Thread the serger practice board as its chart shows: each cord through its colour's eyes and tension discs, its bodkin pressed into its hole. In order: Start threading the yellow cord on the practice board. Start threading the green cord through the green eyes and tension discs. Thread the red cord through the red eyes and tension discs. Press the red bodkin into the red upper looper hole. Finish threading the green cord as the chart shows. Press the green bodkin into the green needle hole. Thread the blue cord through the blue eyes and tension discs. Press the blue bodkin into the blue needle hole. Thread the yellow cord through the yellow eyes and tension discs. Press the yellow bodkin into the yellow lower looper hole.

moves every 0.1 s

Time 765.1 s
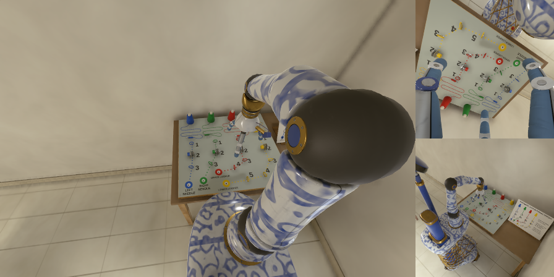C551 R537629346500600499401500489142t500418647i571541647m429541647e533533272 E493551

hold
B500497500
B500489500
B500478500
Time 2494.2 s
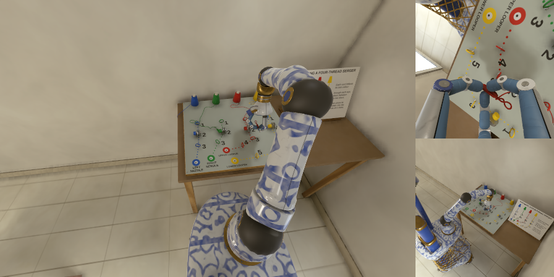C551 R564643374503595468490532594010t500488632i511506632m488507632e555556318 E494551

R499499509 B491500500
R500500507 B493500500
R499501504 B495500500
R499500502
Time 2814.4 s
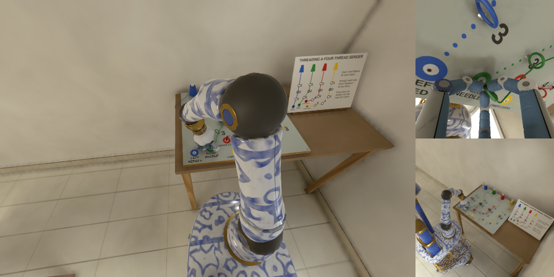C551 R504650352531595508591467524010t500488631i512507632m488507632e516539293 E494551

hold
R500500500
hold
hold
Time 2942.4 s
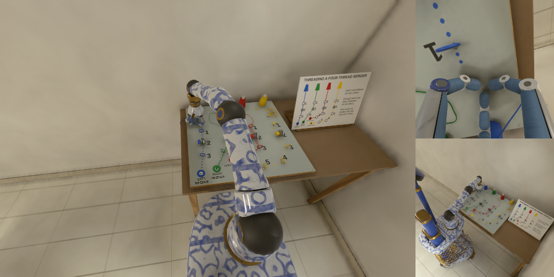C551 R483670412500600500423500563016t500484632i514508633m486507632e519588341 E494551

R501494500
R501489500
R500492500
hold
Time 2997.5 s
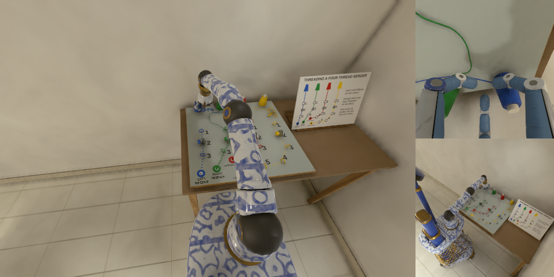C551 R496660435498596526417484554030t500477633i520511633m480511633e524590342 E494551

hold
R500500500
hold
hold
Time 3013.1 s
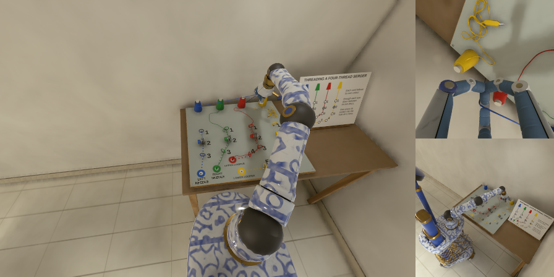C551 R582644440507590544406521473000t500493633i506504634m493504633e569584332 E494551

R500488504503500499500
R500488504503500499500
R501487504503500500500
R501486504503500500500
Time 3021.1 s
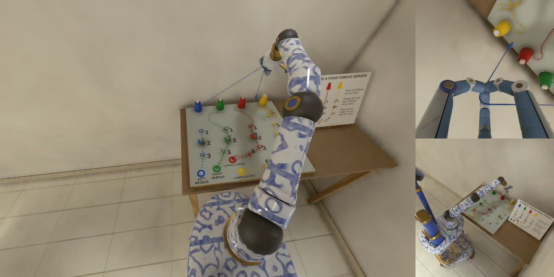C551 R579602446509576565407530479000t500493633i506504634m493504633e564570326 E494551

R497487495501500501500e504495494
R496487495501500501500
R496489495
R495490494500499500500
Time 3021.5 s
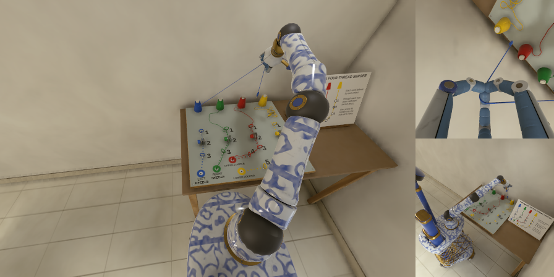C551 R577597444509575566407529479000t500493633i506504634m493504633e565568324 E494551

R495489493
R494490493499499501500
R493491493498498501500
R492492492
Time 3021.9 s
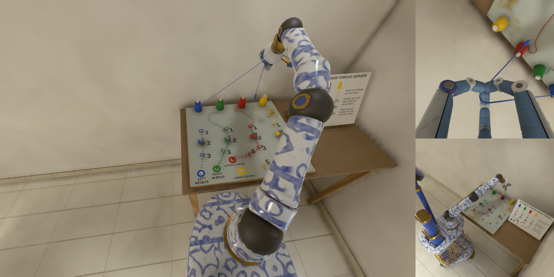C551 R575592441507576565407529477000t500493633i506504634m493504633e564565322 E494551

R492492491499499500500
R492493492499499500500
R492494492498499500500
R491495491498499500500
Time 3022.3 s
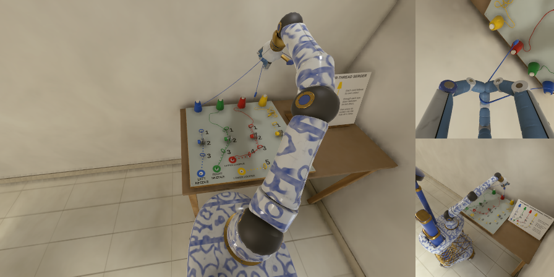C551 R571590438506577564407528475000t500493633i506504634m493504633e564561319 E494551

R491495492499499500500
R495497495
hold
hold
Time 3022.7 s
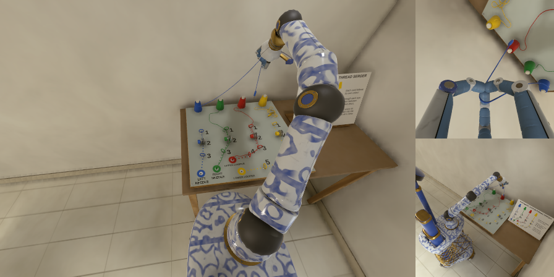C551 R569588435506577563408528474000t500493633i506504634m493504633e563559317 E494551

hold
hold
R496498496499499500500
R491497492
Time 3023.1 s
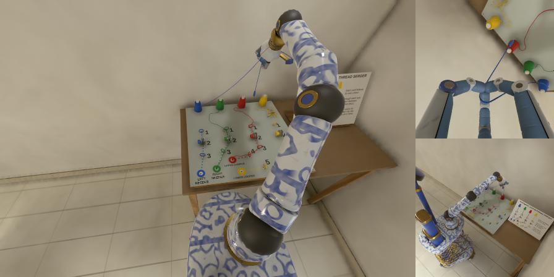C551 R568588435505578563408528473000t500493633i506504634m493504633e563559316 E494551

R490496491499499500500
R491496491499498500500
R490497492
R489498491498499501500
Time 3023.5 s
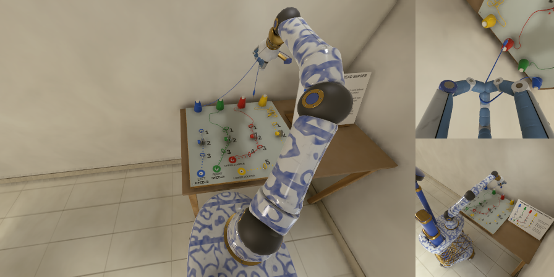C551 R564587431504578562408528471000t500493633i506504634m493504633e562555313 E494551

R490497492
R491498492499499500500
R490498491499499500500
R489498491498499500500
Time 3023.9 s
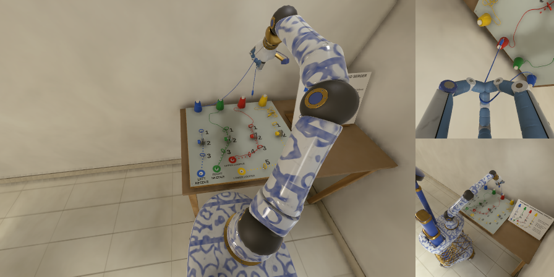C551 R559586427503579561409527470000t500493633i506504634m493504633e561552310 E494551

R489498492
R489498492499499501500
R489499492499498501500
R490499493
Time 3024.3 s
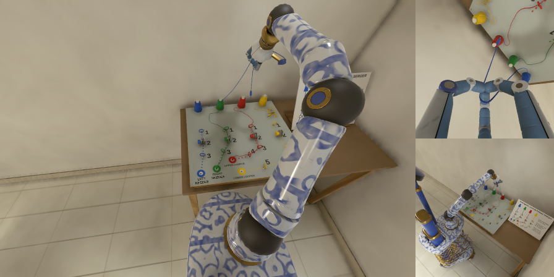C551 R554585424501580559409526468000t500493633i506504634m493504633e560550307 E494551

R491499493498499500500
R491499493
R491500494
R492500494499499500500
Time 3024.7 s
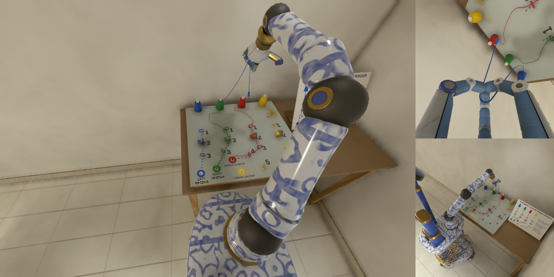C551 R550585421501581558409525466000t500493633i506504634m493504633e559548305 E494551

R493499495
R493500496499499500500
R493499495
R494499495499500500500
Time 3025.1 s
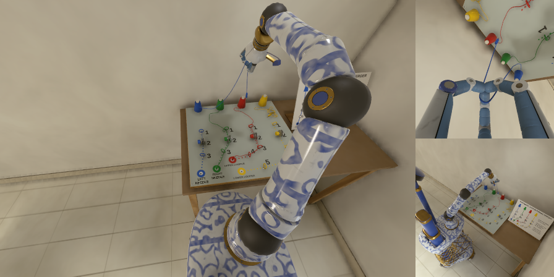C551 R547585419500582557410525465000t500493633i506504634m493504633e558547303 E494551

R495499496
R495500497499499501500
R495500497
R496500497
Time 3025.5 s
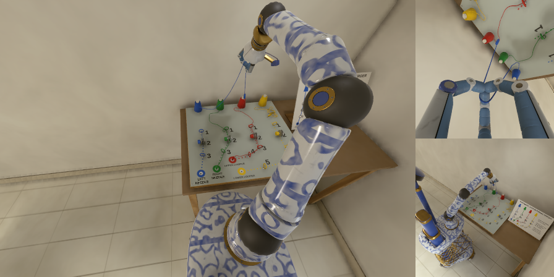C551 R545585417499583556410524464000t500493633i506504634m493504633e557546302 E494551

R496500497
R497500498499500500500
R498500499
hold
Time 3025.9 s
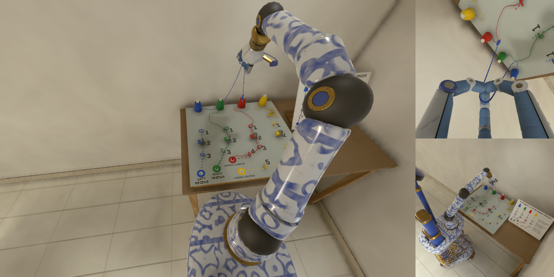C551 R544585416499583556410523464000t500493633i506504634m493504633e557546302 E494551

hold
hold
hold
hold
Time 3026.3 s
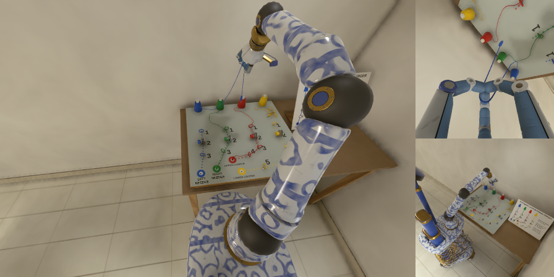C551 R544585416499583556410523464000t500493633i506504634m493504633e557546302 E494551

hold
hold
hold
hold
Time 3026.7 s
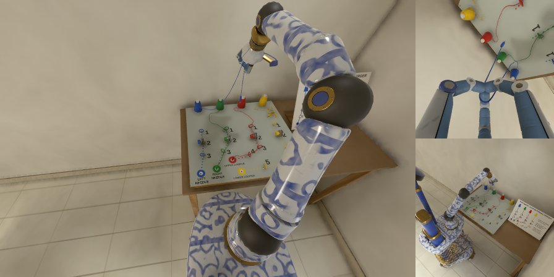C551 R544585416499583556410523464000t500493633i506504634m493504633e557546302 E494551

hold
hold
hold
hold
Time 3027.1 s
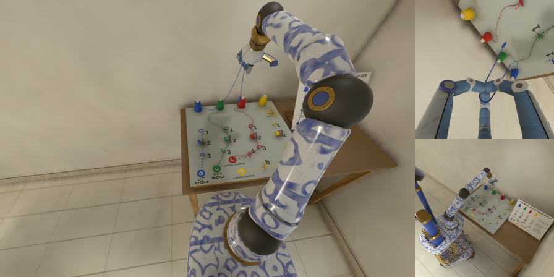C551 R544585416499583556410523464000t500493633i506504634m493504633e557546302 E494551

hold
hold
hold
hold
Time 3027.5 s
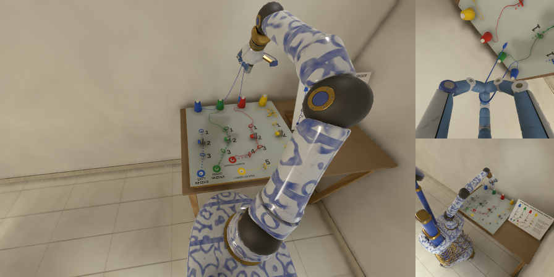C551 R544585416499583556410523464000t500493633i506504634m493504633e557546302 E494551

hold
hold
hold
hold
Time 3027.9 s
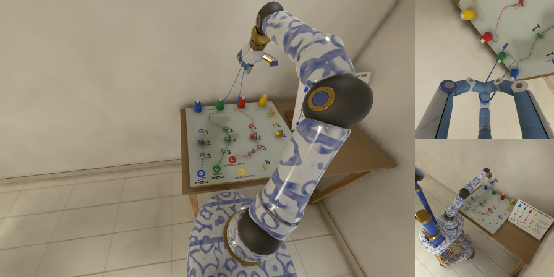C551 R544585416499583556410523464000t500493633i506504634m493504633e557546302 E494551

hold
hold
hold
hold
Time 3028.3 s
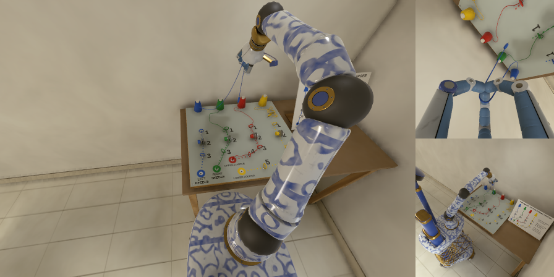C551 R544585416499583556410523464000t500493633i506504634m493504633e557546302 E494551

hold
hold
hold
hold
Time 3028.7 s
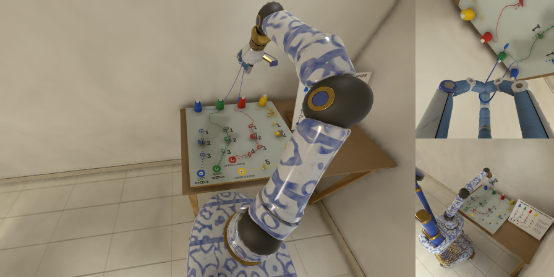C551 R544585416499583556410523464000t500493633i506504634m493504633e557546302 E494551

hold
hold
R504500497
R507500494
